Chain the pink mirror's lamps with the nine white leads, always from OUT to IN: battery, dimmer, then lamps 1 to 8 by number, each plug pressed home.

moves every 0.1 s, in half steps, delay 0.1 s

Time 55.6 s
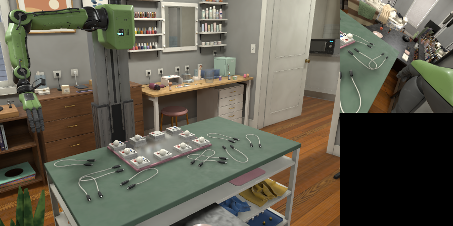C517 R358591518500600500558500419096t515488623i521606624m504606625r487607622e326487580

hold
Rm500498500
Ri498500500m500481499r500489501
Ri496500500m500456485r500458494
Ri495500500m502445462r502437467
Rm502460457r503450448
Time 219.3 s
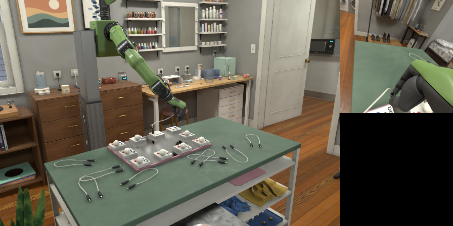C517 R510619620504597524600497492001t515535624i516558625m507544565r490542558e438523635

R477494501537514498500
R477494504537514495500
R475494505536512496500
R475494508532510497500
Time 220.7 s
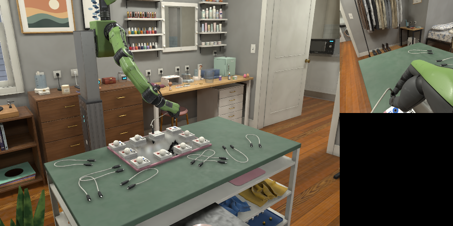C517 R503617623513581557598500479001t515535624i516558625m507544565r490542558e433535637

R500508500502508506500
R499518498503518510500
R499524498503522513500
R499526498502524512500
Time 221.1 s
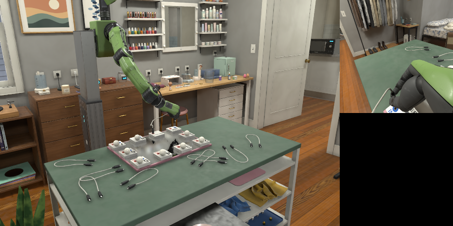C517 R503619622513581557596505471001t515535624i516558625m507544565r490542558e432534637

R500528500501522507500
R497532500500520503500
R498528501500516500500
R498520501500512500500
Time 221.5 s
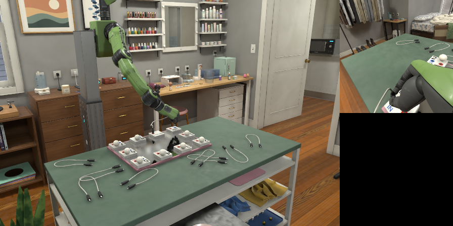C517 R503625622518581556590509457001t515535624i516558625m507544565r490542558e430536637

R498510501
hold
hold
R501502502499500498500
R501502502499498496500
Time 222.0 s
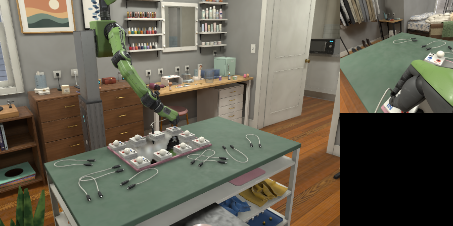C517 R503627622520581555588509454001t515535624i516558625m507544565r490542558e429538638

R500504500500500497500t500506499i501494498m500500501
R500504500
R498506501500502500500t500506498
R498506501500502500500
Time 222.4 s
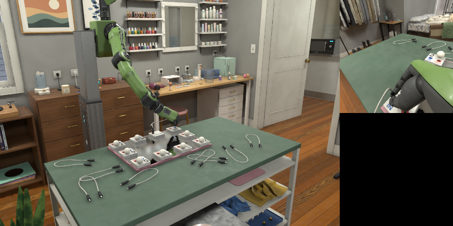C517 R503628622522581555588508454000t515535625i516557625m507544565r490542558e429539639

R500504500
Rt500507498i501493498m500501499
Rt500509498i501492497m500501498r500501499
Rt501510497i502491496r500501498
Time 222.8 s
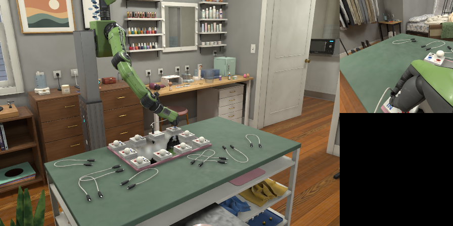C517 R503629622523581555588507453000t515535624i516557625m507544565r490542558e429540639

Rt501513496i502488495
R500502500t501516494i502485494m500500499
R500504500500502500500t500511496i501490496
R500506500t500509497i501492497
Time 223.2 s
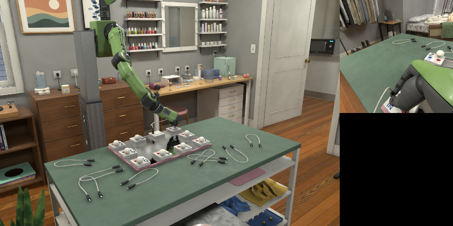C517 R503629622523581555588507453000t515536624i516557625m507545564r490543556e429540639

R498506501498502501500t501510497i502490497
Rt501512496i502488496
Rt501514495i502487495
Rt501516494i502485494
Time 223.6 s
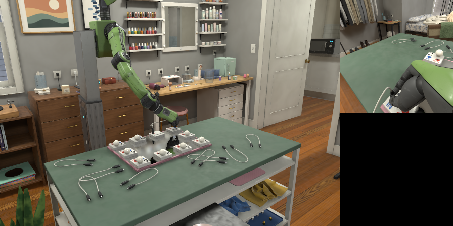C517 R503629622523581554587507452000t516536624i516557625m507545563r490543556e429540639

hold
hold
R498504501500502500500t501515495
R498506501
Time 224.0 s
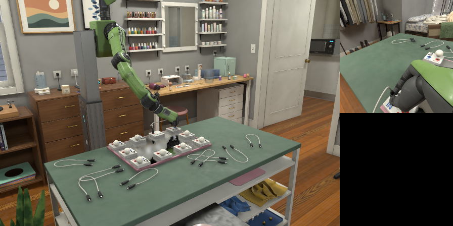C517 R503629622523581554587507452000t516536624i516556624m507545563r490543556e429540639

R498508501500502500500
R498508501500502500500
hold
hold
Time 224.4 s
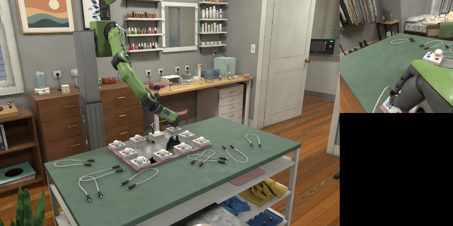C517 R503630622524581554587507451000t516536624i516556624m507545563r490543556e429541639

R498506501501502502500
R500504503i501492497
R500504503500502500500t501511496i501491497
R500504503t500499502i499507503m499499511r500497510
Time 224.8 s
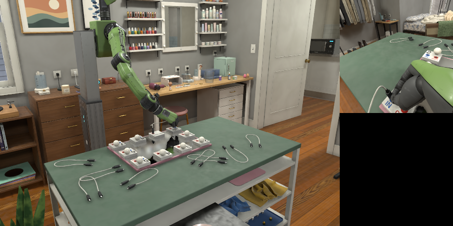C517 R503631622524581554586508449000t515542622i517552623m507545563r490543556e428541639

Rt500499502i499507502
Rt500501501
Ri500497499
Rt501505498i501492498m500500499r500501499
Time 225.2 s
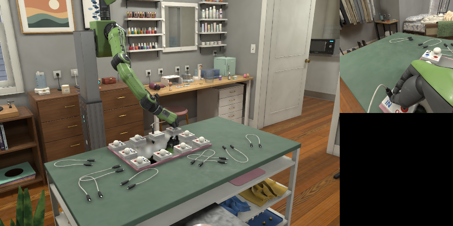C517 R502631622524581553586508449000t514541624i516558625m506544574r490540566e428541640

Rm501500497r500500497
Rt501505498i501494498r500500497
R501502502i501495498m500500497r500500497
R500504500500502500500t501506498i501494498m500500497
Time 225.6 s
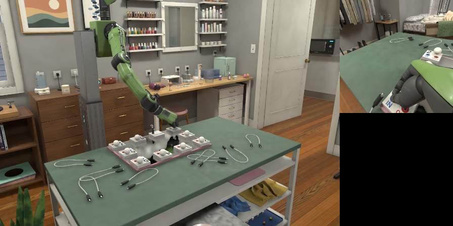C517 R503631622524581553586508449000t515542623i517553624m507544571r490540563e428541640

R500504500t501500501i500500501m500500504r500500504
R500502500500502500500t500501501i500499501r500500504
Ri500497501
Rt501505498i501496498m500500501
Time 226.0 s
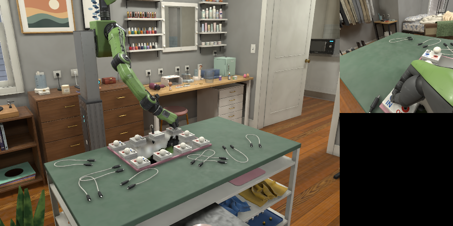C517 R503632622525581553585507448000t515541625i516554626m507544574r490540566e428542640

Rt502512496i502488496m500500497r500500498
R498500501t501506498i501495498r500500497
Rm500500497r500500497
Rt501504499i501496499m500500497r500500497
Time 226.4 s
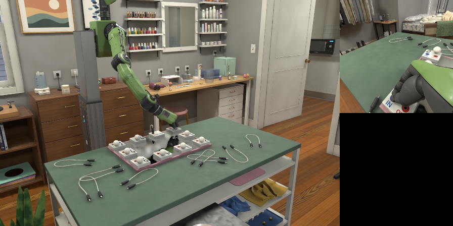C517 R503632622525581553585508448000t515542624i517553626m507544572r490541563e428542640

Rt500503499i500498499
Rt500495500i499504500m500500501r500500501
Rt500488500i498511500m500500504r500500504
Rt501486500i499512500m500500505r500500505
Ri499509500m500500502r500500503
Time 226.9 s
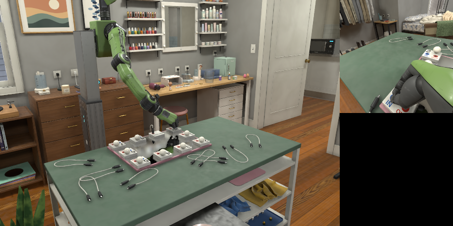C517 R503632622525581553585508448000t515538624i516558626m507544572r490540563e428542640

Rt500495500m500500501
hold
R506476498501494502500
R515434496507482505500
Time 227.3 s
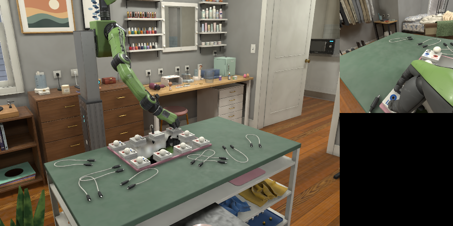C517 R503632622525581553585508448012t515528624i515566625m507544574r490540566e428542640

R527402495506470508500
R536392496502464506500
R534410506497462503500
R522442521493462495500
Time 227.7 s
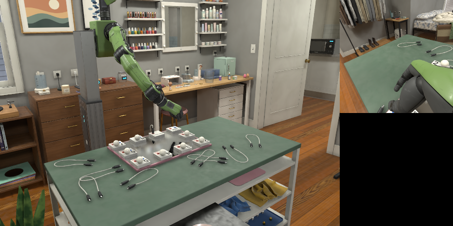C517 R507615621512580559593512464012t515527624i515566625m507544574r490540566e435529636

R513468531492462491500
R511476535490462488500
R511478535490462488500
R511480538491464486500
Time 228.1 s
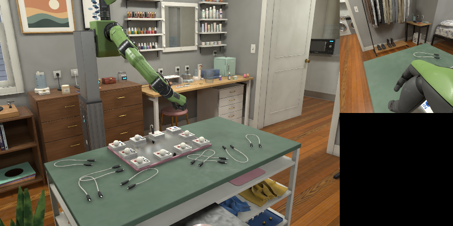C517 R510606626501583555599506490012t515527624i515566625m507544574r490540566e440523636

R509482539493464485500
R508484540492464484500
R503488539493464482500
R499492540493466482500
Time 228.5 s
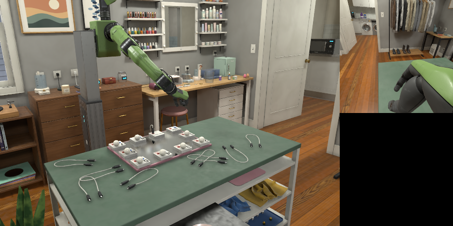C517 R512603634496587549599496516012t515527624i515566625m507544574r490540566e443521636

R499494540493466482500
R498496541493466479500
R496498542495466478500
R495500541495468478500
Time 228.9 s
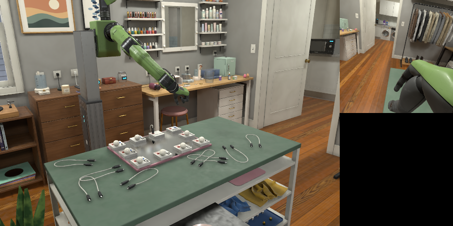C517 R513602642496590543590485540012t515527624i515566625m507544574r490540566e444520636

R496500542494468477500
R496498542495468475500
R497498544497470474500
R497500544497472474500
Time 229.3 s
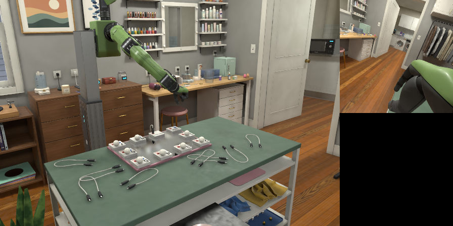C517 R512602650502592539575473560012t515527624i515566625m507544574r490540566e444520636

R497500547495472473500
R499500545497472471500
R499500545496474470500
R499500545497474468500
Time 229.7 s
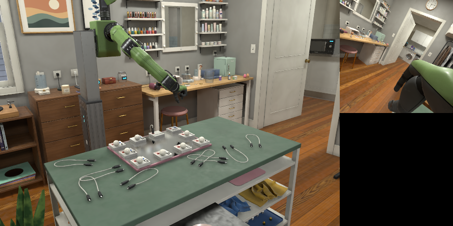C517 R512602659512592538555462574012t515527624i515566625m507544574r490540566e444521637

R499500545497476468500
R498500548497478468500
R498500548496478467500
R498500548496480464500
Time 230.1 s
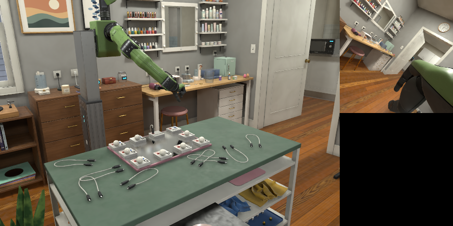C517 R513602669526589539532454583012t515527624i515566625m507544574r490540566e443523637

R498502548496482464500
R498502548496484464500
R498502548496484464500
R497502549498486463500
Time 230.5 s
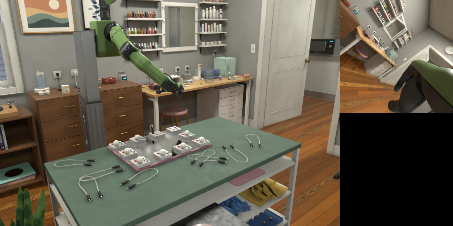C517 R513602678542581540508452587012t515527624i515566625m507544574r490540566e441526637

R497502549497488461500
R497502549497490461500
R497502549494492461500
R495504551494494461500
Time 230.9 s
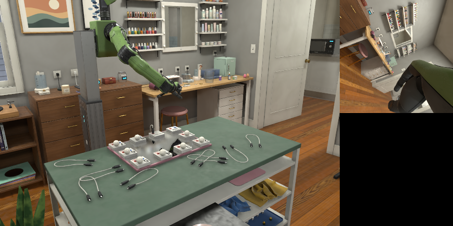C517 R514602689559569542488455589012t515527624i515566625m507544574r490540566e438531638

R492504550494496461500
R492504550492498462500
R494504549491502461500
R495504551489504462500
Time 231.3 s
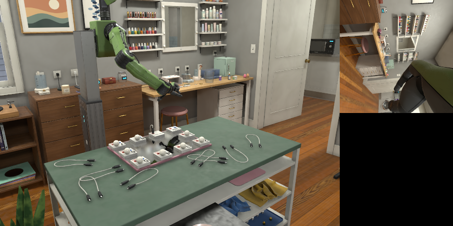C517 R513602699575552541475465590012t515527624i515566625m507544574r490540566e433538639

R492504550489506462500
R490504550488508463500
R491504549485510466500
R493502545486510470500
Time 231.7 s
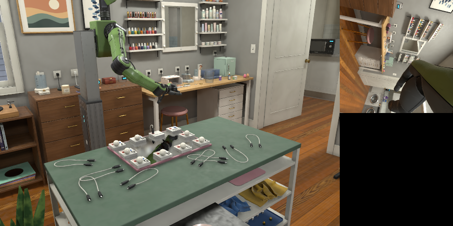C517 R513603709588533534471480594012t515527624i515566625m507544574r490540566e426547643

R496500532491508479500
R497500515495504491500
hold
hold
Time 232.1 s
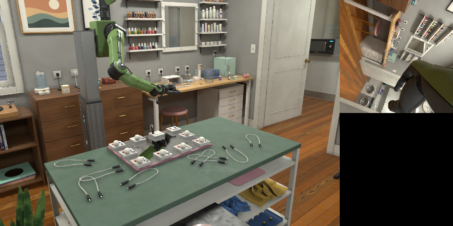C517 R512602715594521526475492596012t515527624i515566625m507544574r490540566e421554647

hold
hold
hold
R498498501
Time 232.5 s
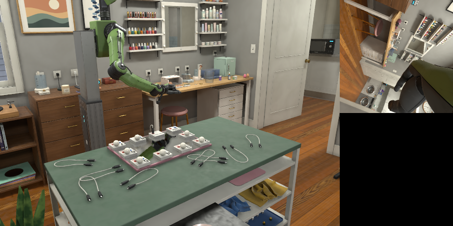C517 R512602715594521527475492596012t515527624i515566625m507544574r490540566e421554647

R500498500
R500498500
hold
hold
B501500498
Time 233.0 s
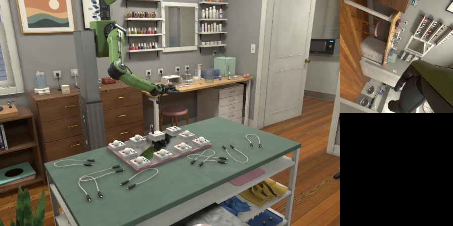C517 R512602715594522527474492596012t515527624i515566625m507544574r490540566e421553646

B506500490
B513500478
B521499465
R503502500 B528499453
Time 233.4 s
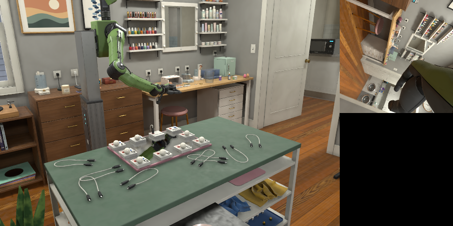C517 R513602712595521523478492597012t515527624i515566625m507544574r490540566e420553646

B534498443
R502502499 B539498435
B543497427
B546497422
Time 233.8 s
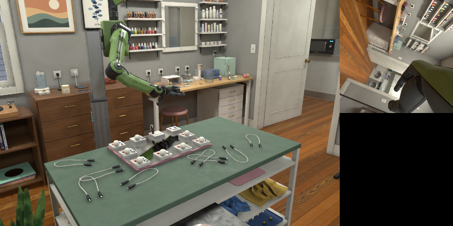C517 R520602695597522507495492600012t515527624i515566625m507544574r490540566e417553646

B548496419
B549496419
B548496420
B546497424
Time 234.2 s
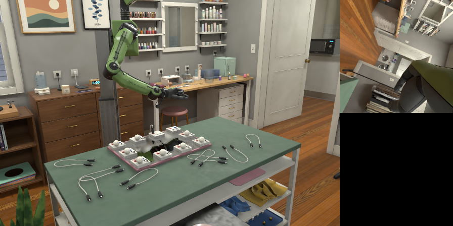C517 R523602670596522484518492598012t515527624i515566625m507544574r490540566e412553647

B543497429
B539497434
B534498442
B528498455
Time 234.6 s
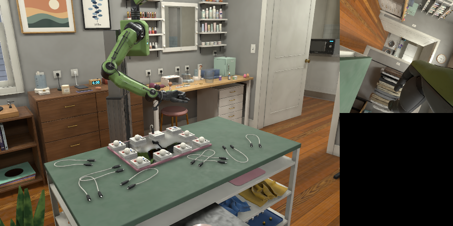C517 R522602649591522465537492592012t515527624i515566625m507544574r490540566e408553648

B521499466
R498498501 B514499477
hold
R498496504
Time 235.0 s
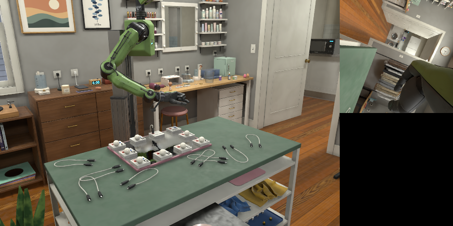C517 R520602639588522457545492589012t515527624i515566625m507544574r490540566e407553649

hold
R498498501
hold
hold
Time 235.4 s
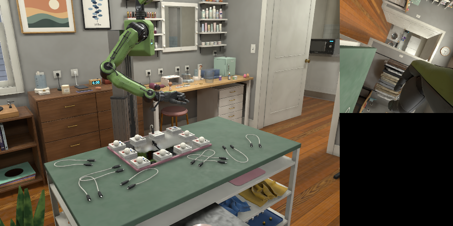C517 R520602640588522457545492589012t515527624i515566625m507544574r490540566e407553649

hold
hold
R484522500505506512500
R471546496509514521500
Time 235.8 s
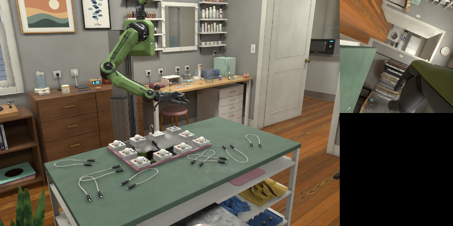C517 R520602640588522457546492589012t515527624i515566625m507544574r490540566e407553649

R464558494513520525500
R468556493515522521500
R469556494515522521500
R469556494514524520500
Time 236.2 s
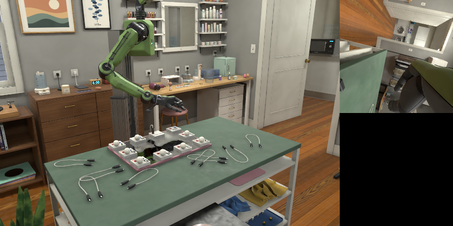C517 R513615638576540449559492581012t515527624i515566625m507544574r490540566e404554652

R472554495515524518500
R476548496516524516500
R483538498513520513500
R487528500508514509500
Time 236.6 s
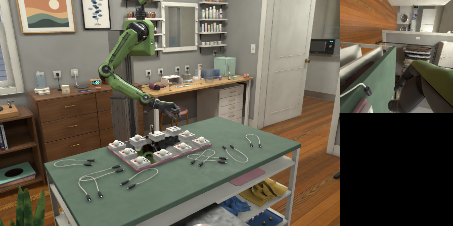C517 R507626637561554443572492569012t515527624i515566625m507544574r490540566e402558658

R493514501505508506500
hold
hold
R498534504497504497500t500504500i500497500
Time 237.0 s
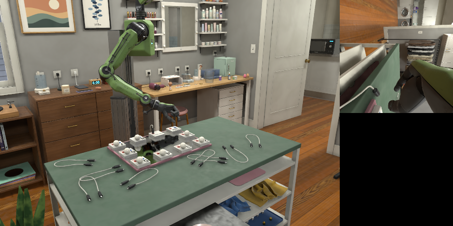C517 R505629637556558441576492565012t515527624i515566625m507544574r490540566e402559660

R496564508495510494500t500505499i500496499
R498566510496510495500t500503500i500497500
R501544504497506497500t500504499i500497499
R502524499t502506499i501493498m500500497r500500497
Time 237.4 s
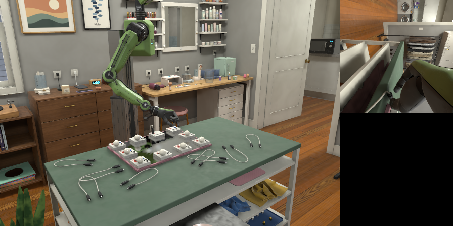C517 R505639638555555437579491561005t514533623i515563625m507544574r490540566e405567669

Rt502510497i502489496
R499502496501500502500m500500497r500500497
R496502498i501491498m500500497r500500497
Rm500500497
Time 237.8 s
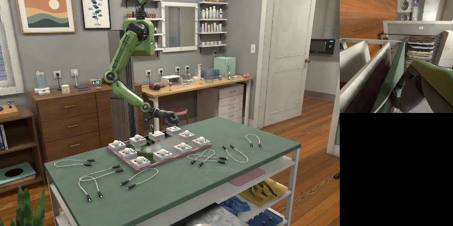C517 R505640638555554436579491560000t513537622i516559624m507544571r490540563e407569671

Rm500500497r500500497
Rt503508498i502491497m500500497r500501497
hold
Ri502490497m500500497r500501497
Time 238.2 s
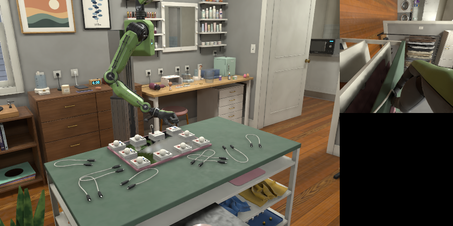C517 R505640638555554436579491560000t513537623i516559625m507544567r490541559e407569671

hold
Rt503509498m500500497r500501498
hold
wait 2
R496496498
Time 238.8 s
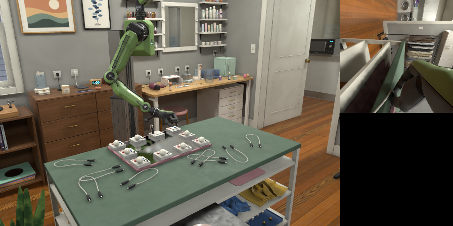C517 R505640638555554436579491560000t513537623i516559625m507544563r490543556e407569671

R496486498501498502500
R497472497501496502500
R499464498501494502500t501506498i501492498m500501499r500501500
R500470500501496502500t500503499i500496499m500501500
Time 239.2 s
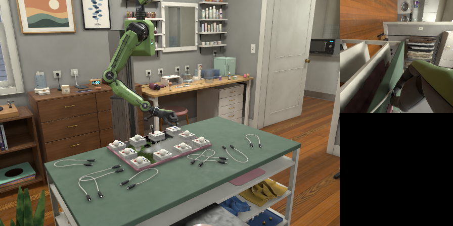C517 R505638638555555437578491561000t515537623i516559625m507544563r490543556e405567668

R500480500501496502500m499500501r500500501
R501490502m499499502r500499502
Rm500499502
hold
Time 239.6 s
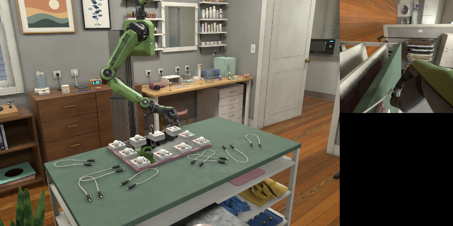C517 R505633638556556439577492563001t514536624i516559625m506544564r490543557e403563665

hold
hold
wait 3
R499486496515502496500
R499472493530502493500
